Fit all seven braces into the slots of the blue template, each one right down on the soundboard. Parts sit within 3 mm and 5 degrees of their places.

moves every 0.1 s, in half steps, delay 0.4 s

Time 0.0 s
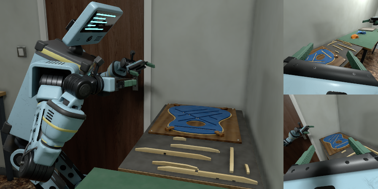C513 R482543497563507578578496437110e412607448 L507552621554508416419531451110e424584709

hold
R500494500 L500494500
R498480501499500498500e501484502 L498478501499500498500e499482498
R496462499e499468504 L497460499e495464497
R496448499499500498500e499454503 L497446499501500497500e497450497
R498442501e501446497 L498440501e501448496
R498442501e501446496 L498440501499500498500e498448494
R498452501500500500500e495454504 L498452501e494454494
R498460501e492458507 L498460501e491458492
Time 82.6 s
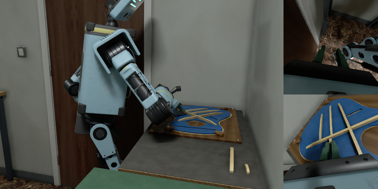C513 R565611616568561542540517410008e520581517 L460681686562576482471500404036e391584656

hold
R500506500
R502510500
R502516500
R502518500498498500500
R502514498
R501508496
R503504496
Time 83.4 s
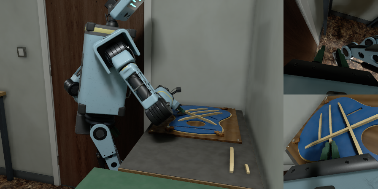C513 R565613615568561541540517410008e519581517 L460681686562576482471500404036e391584656

R503504496
R505504495498502498500
R504502499499500494500
R504502499495500491500
R502502500491502489500
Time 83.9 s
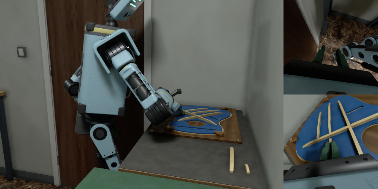C513 R566615615567561542541516410008e519581516 L460681686562576482471500404036e391584656

R500504500487502490500
R498504502487500490500
R498504502489500493500
R498502500494500497500
R498502500496500499500
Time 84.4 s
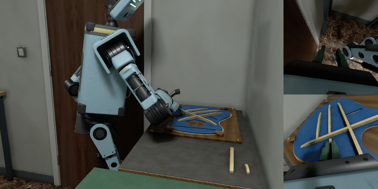C513 R566615615572558538541508409008e518583518 L460681686562576482471500404036e391584656

hold
hold
R500502500500500500528
R500500500
hold
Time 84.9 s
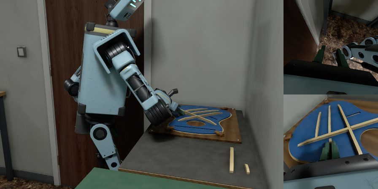C513 R565616615574558534542500409008e519584520 L460681686562576482471500404036e391584656

hold
hold
hold
hold
R498484500
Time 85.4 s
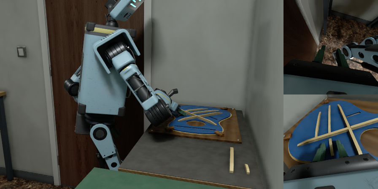C513 R565616615574558534542500409036e519584520 L460681686562576482471500404036e391584656

R500468498
R507454491499504504500
R515450478497510506500
R529462460493518511500
R539482445490526513500
R542496434490532515500
R543500428490534515500
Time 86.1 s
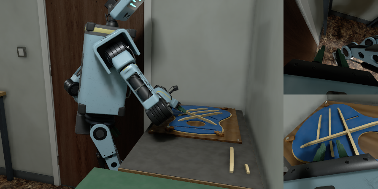C513 R566608614574559532540500408036e522581520 L460681686562576482471501404036e391584656

R543502424490534513500
R540502420491536511500
R538500419491538509500
R536500419491538507500
R534500419491536505500
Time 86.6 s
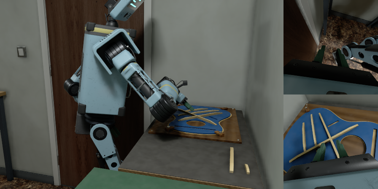C513 R576604598571570508515496401036e525577518 L460681686562576482471500404036e391584656

R530502418491536505500
R528500418493538505500
R526500418492538503500
R524500420492536501500
R520500421492536499500
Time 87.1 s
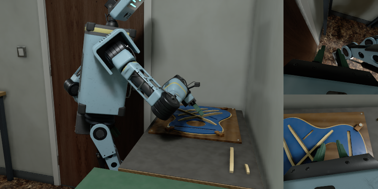C513 R585605578564575482484489402036e526574516 L460681686562576482471500404036e391584656

R519500423492536499500
R517500423494536499500
R515500426494536497500
R511500428493536495500
R509500430493534495500
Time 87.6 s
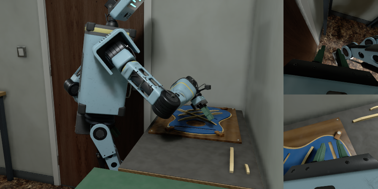C513 R592605553549574454449482416036e527571513 L460681686562576482471500404036e391584656

R507500431493534495500
R506500433493534495500
R504500435493534495500
R502500435493534493500
R500500437493534493500e509484495
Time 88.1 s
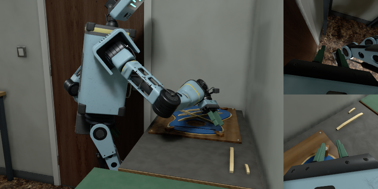C513 R596605533533570436424480438036e527570511 L460681686562576482471500404036e391584656

R498500440493534491500e519466488
R499500442493534491500e520460485
R495500442493534491500e517464490
R493498444493534491500e515470492
R493498444493534491500e513474494
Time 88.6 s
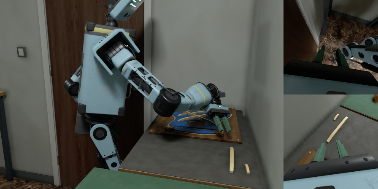C513 R596605516514564424407482467036e529566509 L460681686562576482471500404036e391584656

R491502449495534491500e512480500
R494500452495534489500e511486505
R495504456493534489500
R499514462495532491500
R504514469495530491500
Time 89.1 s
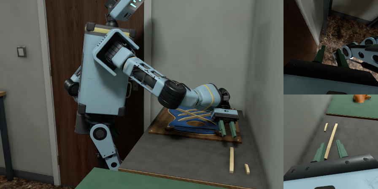C513 R594605500493559419401489500036e533558508 L460681686562576482471500404036e391584656

R503524479495522495500
R503530490498512496500
R501526494
R500518498
R500510500
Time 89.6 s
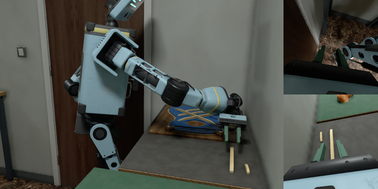C513 R593608490473556422405498531036e537559514 L460681686562576482471501404036e391584656

hold
hold
hold
hold
R497506494
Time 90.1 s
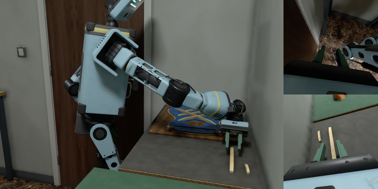C513 R594613489472556422406500534036e537560516 L460681686562576482471500404036e391584656

R495514491
R492522487500502500500
R492526485
R495522489
R499514496502500500500
R500506500
R500502502
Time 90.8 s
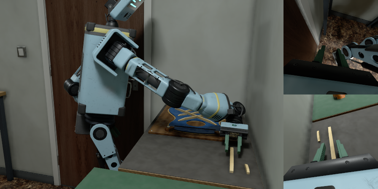C513 R593616487471556422406500535036e537561516 L460681686562576482471500404036e391584656

hold
R500500500500500500464
hold
hold
hold
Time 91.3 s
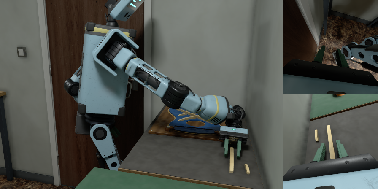C513 R592619486471557423406499535036e536562517 L460681686562576482471500404036e391584656

hold
hold
hold
hold
R500490500
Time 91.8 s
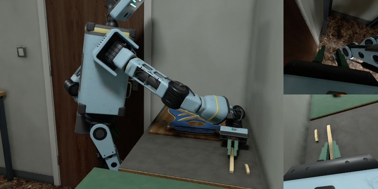C513 R592619486471557423406499535012e536562517 L460681686562576482471500404036e391584656

R500476500
R500458502
R499448504500498500500
R496452515500490498500
R491466527500482498500
R487482540498474498500
R486494550500466498500e478492467
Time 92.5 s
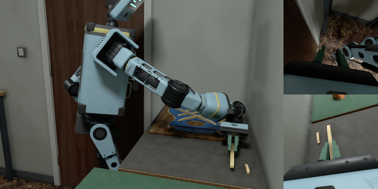C513 R592611486472557423406500534012e535559512 L460681686562576482471501404036e391584656

R485502554500464498500e480490470
R485502556502464498500
R485502556502464498500
R485500556501464496500
R485500558501464496500
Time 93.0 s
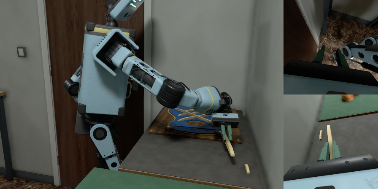C513 R589606497495556417400503508012e529557503 L460681686562576482471501404036e391584656

R485502560502464498500
R485500558500464498500
R487500558501464496500
R485500560502464498500
R483500561502464498500
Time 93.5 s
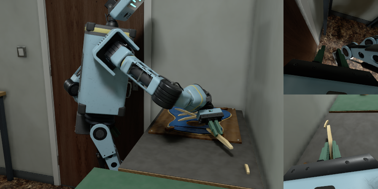C513 R585606513525557421404506474012e525557499 L460681686562576482471500404036e391584656

R485500560504462498500
R485502560504462498500
R484500563504464498500
R482500563504464498500
R484500563502464498500
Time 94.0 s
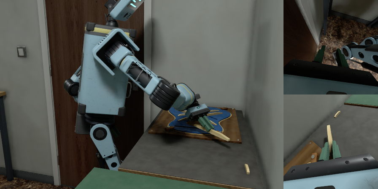C513 R581606530551556435418509443012e523558497 L460681686562576482471500404036e391584656

R484500563502464498500
R482500565504462498500
R480500563504462498500
R481504559504466499500
R484508552504470499500
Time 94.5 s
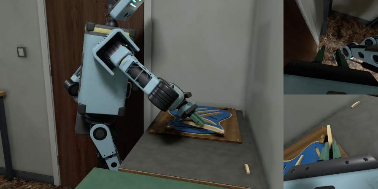C513 R577606547571556458443512419012e522559497 L460681686562576482471500404036e391584656

R489518538502478500500e502502504
R493528523502488500500
R497526510
R498520502
hold
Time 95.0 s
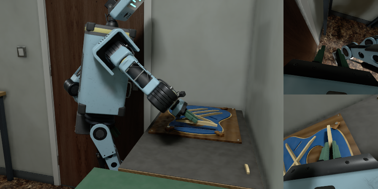C513 R573607561581556481467515407012e521560497 L460681686562576482471500404036e391584656

hold
hold
hold
hold
R500502500
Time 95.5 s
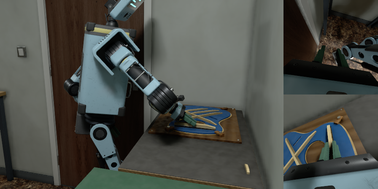C513 R572612563581556484470515406012e521562498 L460681686562576482471500404036e391584656

R500506500
R500508500
R500508498
R500506498
R499504496
R499502494
R501502494
hold
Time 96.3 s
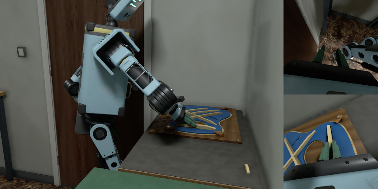C513 R572614562581556484470515406012e521562498 L460681686562576482471500404036e391584656

R501502496496500501500
R501502496490500501500
R502504498486500502500
R502506500484500502500
R502506500482500504500
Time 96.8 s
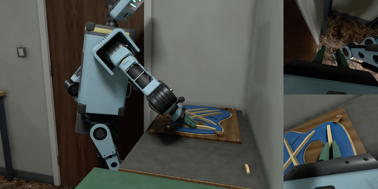C513 R572614562581556484470516406012e521562498 L460681686562576482471500404036e391584656

R500504502486500504500
R500502502490500501500
R500502500
hold
hold
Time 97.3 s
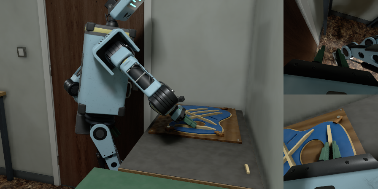C513 R572615562580556478470504405012e523564501 L460681686562576482471500404036e391584656

R500500500500500500524
R500498500
hold
hold
hold
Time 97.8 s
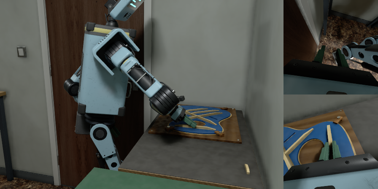C513 R572615562580555475470500405018e524565502 L460681686562576482471500404036e391584656

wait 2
R500490500
R502478498
R505466489500504500500
R507460477500510500500
R515468456500518500500
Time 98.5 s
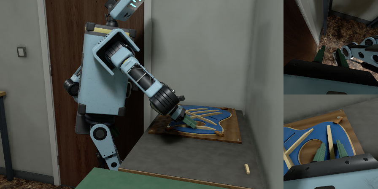C513 R572614562580555475470500405036e524564502 L460681686562576482471500404036e391584656

R522484435500526500500
R528494420500534500500
R529500414500538502500
R527502414500536502500
R527502412498536500500e496480486
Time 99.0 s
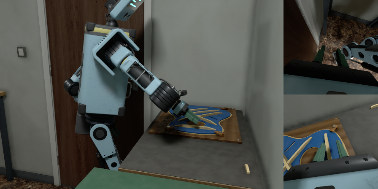C513 R575606553576555466459500409036e523559498 L460681686562576482471500404036e391584656

R527502412498538500500e501480490
R527500414500538500500
R526502416500536500500
R526502416500536500500
R525502414500538500500
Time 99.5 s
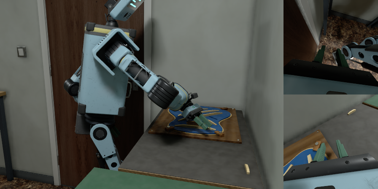C513 R583606529559556442430500429036e522554494 L460681686562576482471501404036e391584656

R526500416498536500500
R526500418498536500500
R526500418500536500500
R526500418500536500500
R526500418500536500500
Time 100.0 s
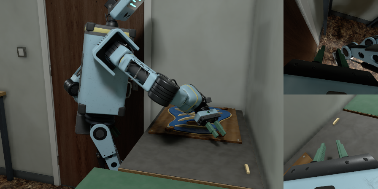C513 R590607506535556425410500457036e522552493 L460681686562576482471500404036e391584656

R526502420500536500500
R524500422498536500500
R523504427498534500500
R522508437500528500500
R515518458500518498500
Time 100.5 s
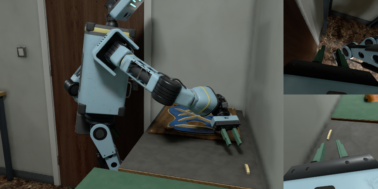C513 R597607483507557418400500491036e526553497 L460681686562576482471500404036e391584656

R509526477498510498500
R505526491
R502518500
hold
R500504500500500500500
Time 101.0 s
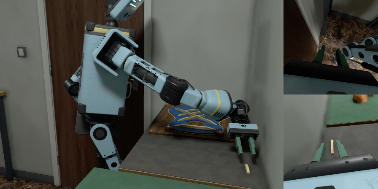C513 R601611469488556418401500514036e534556508 L460681686562576482471500404036e391584656

hold
R500500500
hold
hold
hold
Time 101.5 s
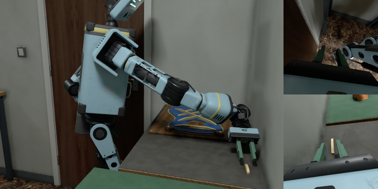C513 R601614469488556418401500515036e535557510 L460681686562576482471501404036e391584656

R499506494
R497512488
R496520484
R496524482500502500500
R499522490
R500514498
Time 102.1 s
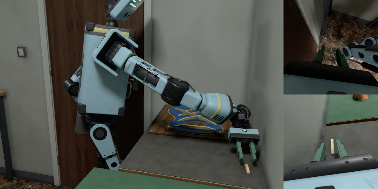C513 R600615468488556418401500514036e535557510 L460681686562576482471500404036e391584656

hold
hold
R500500500500500500464
hold
hold
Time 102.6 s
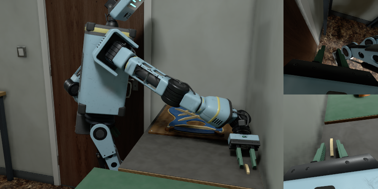C513 R600619465487556418401500515036e536559513 L460681686562576482471500404036e391584656

hold
hold
hold
hold
hold
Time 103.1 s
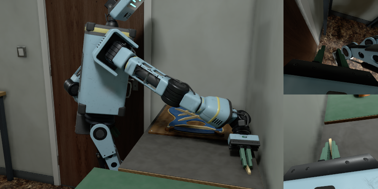C513 R600619465487556418401500515008e536559513 L460681686562576482471500404036e391584656

R500490500
R500476500
R500458502
R499446510500498500500
R500450534500494502500e492474469
R502468560500492502500
R503484588501488504500
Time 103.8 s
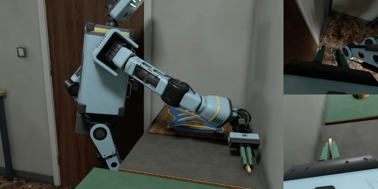C513 R600616465487556418401500515008e535557509 L460681686562576482471500404036e391584656

R505494604502486504500
R504500612502484504500
R504500612501484504500
R504500612501484504500
R506500612501486504500
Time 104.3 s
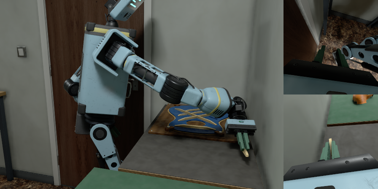C513 R601606481493557418400498507008e534554506 L460681686562576482471501404036e391584656

R506500612501486504500
R506498612502484504500
R504498612501484504500e527498553
R504500612501484504500e536482558
R506500612501484504500e536474564
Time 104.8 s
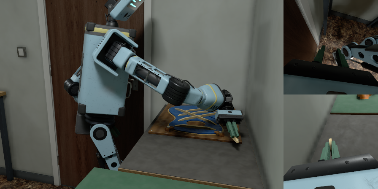C513 R602606512503557418400494492008e539559517 L460681686562576482471501404036e391584656

R506498610501484504500e531478569
R506498612501484504500e526486575
R504500612501484504500e518494580
R504500612501484504500e513498585
R506498612501484504500e507498588
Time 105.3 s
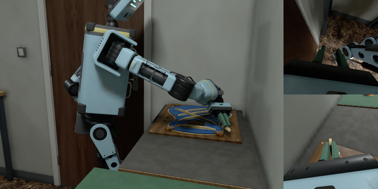C513 R604606542514558420403491477008e547555534 L460681686562576482471501404036e391584656

R506500612501482504500e502498593
R506498614500482502500e496498597
R504498612500484502500e489496602
R503504604499486504500
R504510580498488502500
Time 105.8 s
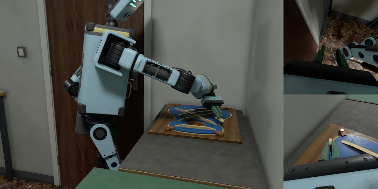C513 R605606573523559422408487463008e550554557 L460681686562576482471500404036e391584656

R503520554500490500500
R501522526
R501516508
R500510500
R500504500
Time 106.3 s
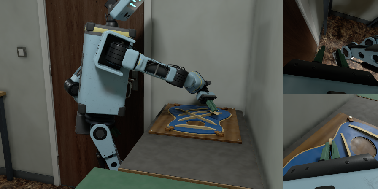C513 R606608599531559425414484451008e545554582 L460681686562576482471500404036e391584656

hold
hold
hold
R500506500500500502500
R500512500
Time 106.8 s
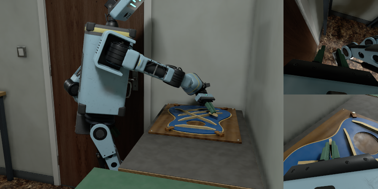C513 R606611601533559426415485450008e544555584 L460681686562576482471500404036e391584656

R498518502502502502500
R500520502
R502516502502500500500
R502508502502500500500
R504504501
R506504501
R506502501500500498500
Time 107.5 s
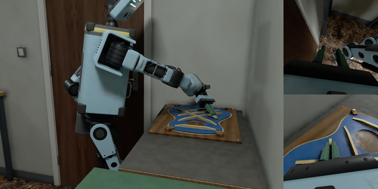C513 R606615601531560426415484451008e542556587 L460681686562576482471500404036e391584656

R506500501497498494500
R504502499498498488500
R502504500502500484500
R500506500506500483500
R498506500508500483500
